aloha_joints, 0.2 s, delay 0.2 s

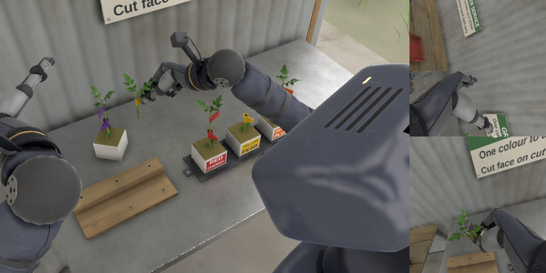R joints 52 23 -37 107 35 -80 91, 620 -40 274, 22 73 -65, 92 -38 -12, 0, tips 14 40 123, 17 49 125, 6 45 63, -10 42 56, -22 42 51. L joints 56 30 -14 141 20 -106 144, 512 204 508, 83 -55 11, -55 -75 38, 96, tips 15 12 123, 21 -106 124, 4 -106 125, -13 -107 122, -28 -104 102. Torso joints 711. Camera 1 228 858, 56 -39 -73, -55 -83 2
[0.979, 0.524, -0.242, 2.460, 0.347, -1.850, 2.517, 1.00, 0.015, 0.012, 0.123, 0.021, -0.106, 0.124, 0.004, -0.106, 0.125, -0.013, -0.107, 0.122, -0.028, -0.104, 0.102, 0.904, 0.409, -0.638, 1.867, 0.618, -1.394, 1.595, 0.00, 0.014, 0.040, 0.123, 0.017, 0.049, 0.125, 0.006, 0.045, 0.063, -0.010, 0.042, 0.056, -0.022, 0.042, 0.051, 0.711]

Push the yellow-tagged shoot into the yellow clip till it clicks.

[0.978, 0.524, -0.243, 2.460, 0.346, -1.850, 2.518, 1.00, 0.015, 0.012, 0.123, 0.021, -0.106, 0.124, 0.004, -0.106, 0.125, -0.013, -0.107, 0.122, -0.028, -0.104, 0.102, 0.915, 0.535, -0.521, 2.010, 0.610, -1.589, 1.723, 0.00, 0.020, 0.069, 0.108, 0.023, 0.019, 0.106, 0.006, 0.045, 0.063, -0.010, 0.043, 0.056, -0.021, 0.041, 0.051, 0.712]
